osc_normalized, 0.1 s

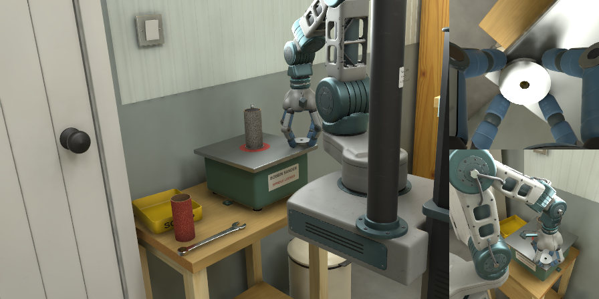R 413 -167 169, 0 0 -100, 100 0 0, 57, tips 0 -38 157, 39 0 158, 0 38 158, -38 0 157. Camera -452 820 566, 75 -59 -30, -64 -77 -8

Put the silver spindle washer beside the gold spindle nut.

[0.000, 0.000, 0.000, 0.000, 0.000, 0.000, 0.14, 0.000, 0.009, 0.000, 0.000, 0.000, 0.000, 0.000, 0.000, 0.000, 0.000, 0.000, 0.000]
